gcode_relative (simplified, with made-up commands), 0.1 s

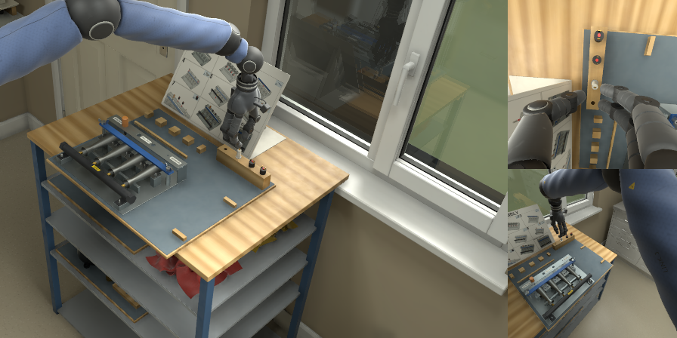R 437 -1120 1032, 1 0 -100, -68 73 -1, 23, tips 0 -23 177, 15 22 178, -15 21 178. Base. Camera -1074 -880 2131, 77 -15 -62, -10 -99 12

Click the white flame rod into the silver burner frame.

G91 G1 X-1.1 Y1.6 Z-8.3 A0.0 B0.0 C0.0 S22.6
